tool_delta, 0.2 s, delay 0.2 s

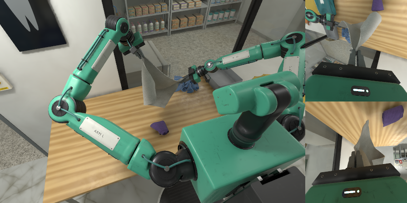R 174 700 812, -79 61 9, 3 18 -98, 3. L -70 442 714, 36 86 36, -90 43 -12, 5. Base. Camera 990, -2 74 67, 100 2 0

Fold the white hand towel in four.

R494489436496522491501 L511511514518501521501 B500500500
